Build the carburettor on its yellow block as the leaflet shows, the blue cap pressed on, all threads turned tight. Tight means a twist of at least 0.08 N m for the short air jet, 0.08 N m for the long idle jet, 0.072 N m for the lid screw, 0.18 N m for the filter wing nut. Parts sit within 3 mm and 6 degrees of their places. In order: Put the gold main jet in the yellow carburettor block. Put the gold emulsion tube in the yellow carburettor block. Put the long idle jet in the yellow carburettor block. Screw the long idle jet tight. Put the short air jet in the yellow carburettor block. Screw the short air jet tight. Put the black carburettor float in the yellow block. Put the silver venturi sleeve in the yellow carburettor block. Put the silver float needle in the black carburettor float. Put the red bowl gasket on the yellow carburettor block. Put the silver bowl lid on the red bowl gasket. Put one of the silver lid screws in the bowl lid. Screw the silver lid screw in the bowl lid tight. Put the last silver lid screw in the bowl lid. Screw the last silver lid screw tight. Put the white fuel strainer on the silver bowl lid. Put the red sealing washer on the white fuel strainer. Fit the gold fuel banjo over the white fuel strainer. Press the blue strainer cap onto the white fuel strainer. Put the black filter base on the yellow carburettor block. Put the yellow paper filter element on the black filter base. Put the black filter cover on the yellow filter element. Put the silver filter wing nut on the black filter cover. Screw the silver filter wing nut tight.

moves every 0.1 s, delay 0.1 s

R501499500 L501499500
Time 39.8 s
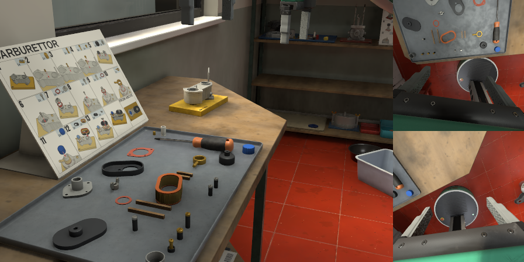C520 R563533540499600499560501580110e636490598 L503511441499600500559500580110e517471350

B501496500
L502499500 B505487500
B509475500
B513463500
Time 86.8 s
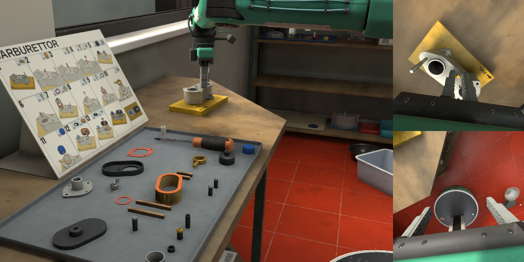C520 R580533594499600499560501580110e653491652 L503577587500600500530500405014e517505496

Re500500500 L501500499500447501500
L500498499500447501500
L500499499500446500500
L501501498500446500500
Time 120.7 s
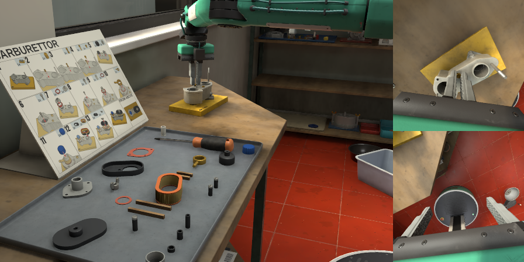C520 R580533594499600499560501580110e653490651 L497576591499600501598501522009e518507500

L501503497499554500500e500503503
L500503497499553499500
L500503497499553500500
L500503497499553500500e501504503
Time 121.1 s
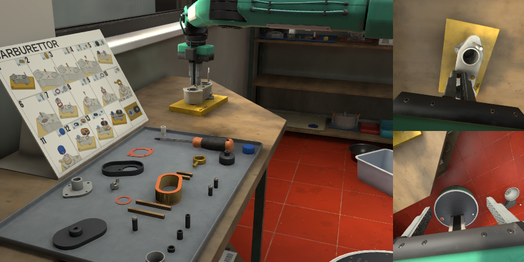C520 R581533594499600499560501580110e653490651 L497576591499600501577501436009e518508500

L500503497499553500500
L500503498500554500500
L500503498500554500500e501504503
L500503498500554500500
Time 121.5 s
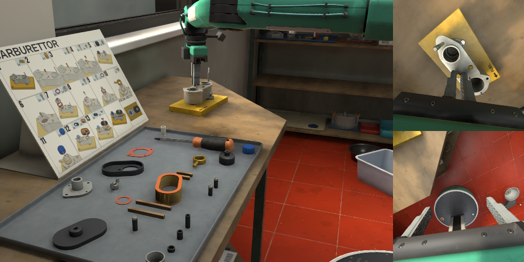C520 R580533594499600499560501580110e653490651 L497576591500600501507501400009e518508500

L500503498499553500500
L499502498499550500500e502504504
L500502498500535500500
L500502498500518500510
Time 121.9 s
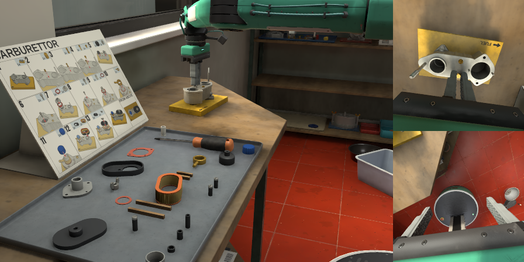C520 R581533594499600499560501580110e653490651 L497576590500600500442500419009e518509500

L500502498500507500507
L500502499
hold
L501499499500496500500
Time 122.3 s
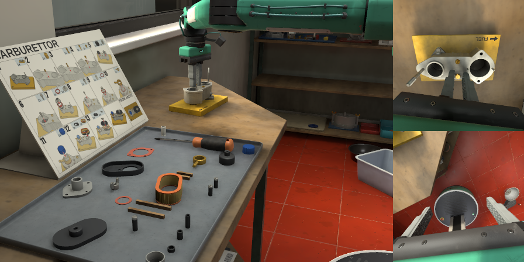C520 R580533594500600499560501580110e653490651 L497577590500600500437500422016e518509500

L501499499500478500500
L500499499500458501500e502499502
L500500499501449501500
L501500499501448501500
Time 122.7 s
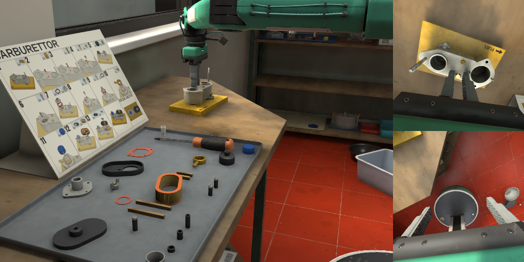C520 R580533594499600499560501580110e653490652 L497577590499600500476500403016e518509500

L501500499500448500500e502499504
L500499499500448500500
L501499500500448500500
L501499499500447500500e501500504
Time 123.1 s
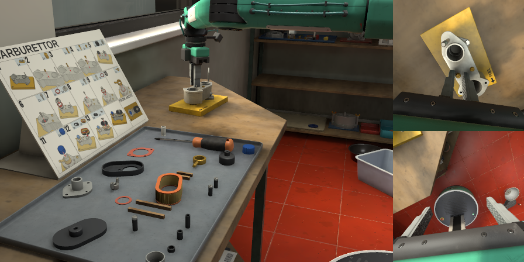C520 R580533594499600499560501580110e653490652 L497577590499600500560501420016e518509500

L501499499500447500500
L500499499500448500500
L501499499500448500500e501499504
L501499499500448500500
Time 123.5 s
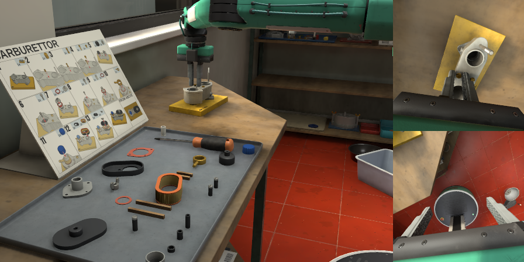C520 R580533594499600499560501580110e653490651 L497577590500600500599500488016e518508500

L501499499501448501500e501499502
L501500499501447501500
L500499499500447500500e502499504
L500499499500448500500
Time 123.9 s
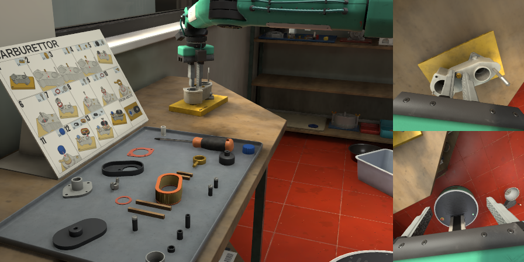C520 R580533594499600499560501580110e653490652 L497577590499600500578500563016e519506500

Re499501499 L500499500500448500500e502499504
L501500499501448500500
L501499499501448500500
Re499501500 L500499499500447500500e502498504
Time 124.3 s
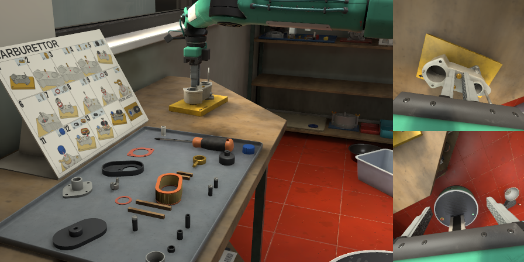C520 R580533594499600499560501580110e653490651 L497577590500600501509499600016e519506500

L500499499500447500500
L501499499500448501500
Re499502500 L501499499500448500500e502498503
L501499499501448500500
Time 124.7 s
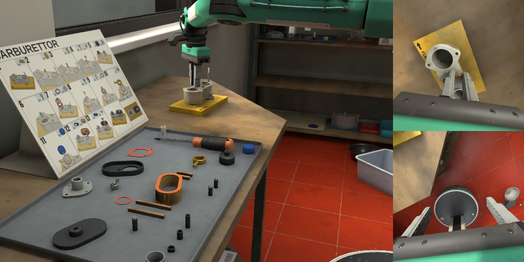C520 R580533594499600499560501580110e653490651 L497577590500600500435500576016e519504501

L500499499501448501500
L501499499500451500500e502500505
L501499499500466500500
L501499499500483500500
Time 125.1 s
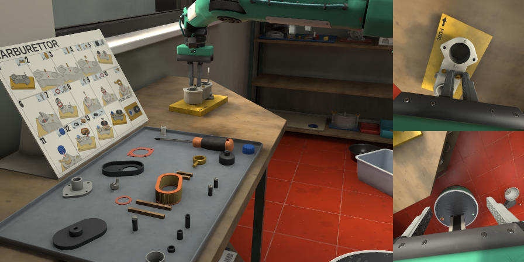C520 R580533594499600499560501580110e653490651 L497577591500600500402500518016e519503501

L500499499500493500500
hold
L501499499
L501499498500501501484
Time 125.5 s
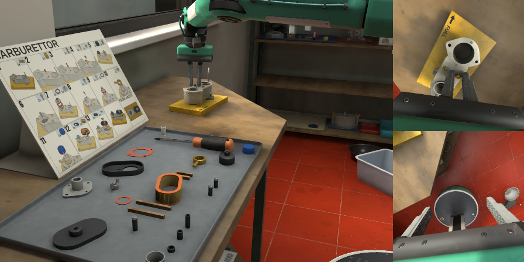C520 R580533594499600499560501580110e653490651 L497577591500600500401500512016e519503501

hold
hold
hold
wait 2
L500499499500522500500
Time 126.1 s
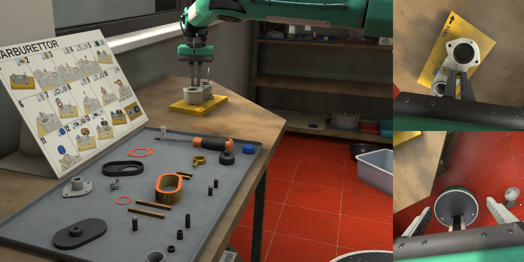C520 R580533594499600499560501580110e653490651 L497577590499600500401499512010e519503501

L500499499500544499500e501505503
Re498504500 L500499499500551499500
L501499499500552500500e501505504
L501499499500553500500
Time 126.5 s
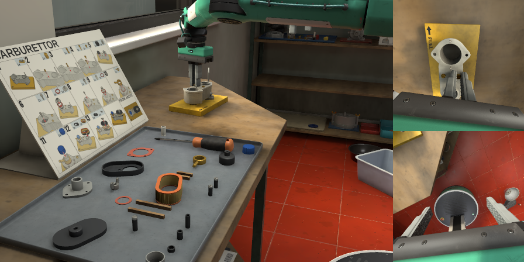C520 R580533594500600499560501580110e653491652 L497577591500600501434499575010e519504501

L501499499500553500500e501505503
L501499498500552500500
L501499498499552500500e502503504
L501499498499552500500
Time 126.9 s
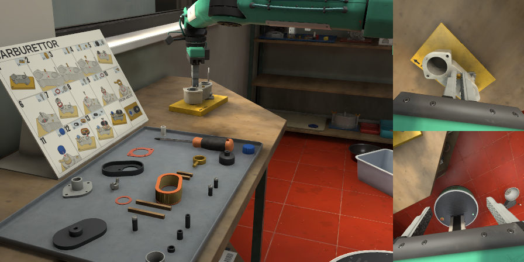C520 R580533594500600499560501580110e653491652 L497577591500600501498499600010e519506500

L501500498500552500500
L501500498500553500500e500505503
L501500498499553500500
L501500498499552500500e501503503
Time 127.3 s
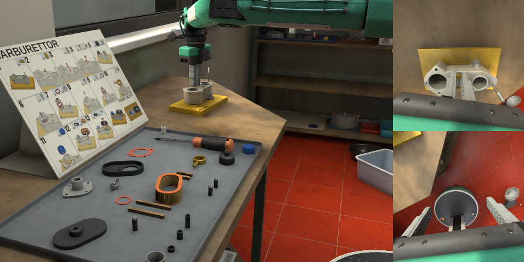C520 R580533594499600499560501580110e653490652 L497577591500600501577500563010e519507500

L501500497499552500500
L501500497499552500500
L501500497499552500500e501502503
L500500497500553500500
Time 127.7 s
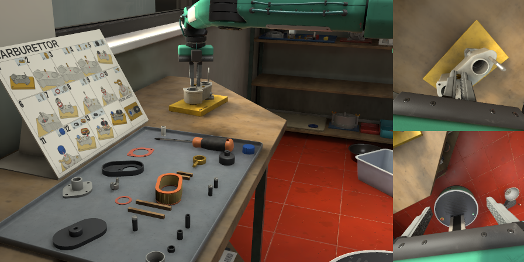C520 R580533594499600499560501580110e653490652 L497577591500600501600500499010e518508500

L500500497499553500500
L500500497500552501500e500502503
L500500497500552500500
L500500497499553500500
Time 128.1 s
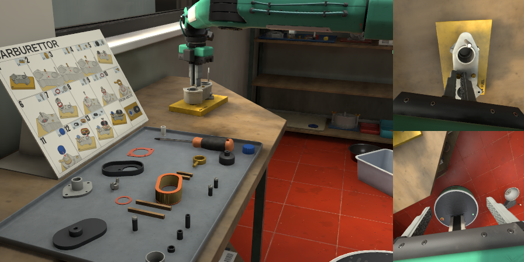C520 R581533594499600499560501580110e653491651 L497577591500600501561501421010e518508500

L500500497499552501500e501502504
L500500498500552500500
L499500498500552500500
L499500498499552500500e503503503
